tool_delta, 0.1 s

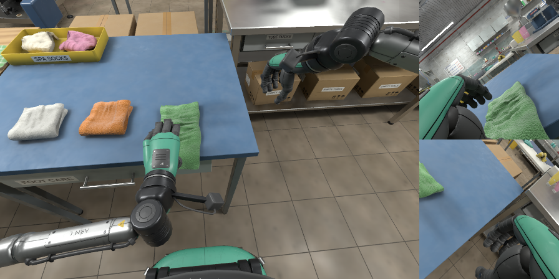R 171 344 387, 0 100 0, -42 0 91, 32, tips 15 23 124, 21 70 125, 4 70 125, -13 70 121, -28 72 109. L -82 411 267, -3 77 63, 5 63 -77, 64, tips 15 -7 124, 21 -87 126, 4 -87 125, -13 -87 122, -28 -89 109. Base. Head -5 47. Camera 1265, 1 82 57, 100 -1 0

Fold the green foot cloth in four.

R500500500500500500499t500499500i500500500m500500500r500500501l500500500 L497518494513505505499t500499500m500500500r500500500l500501500 B500500500
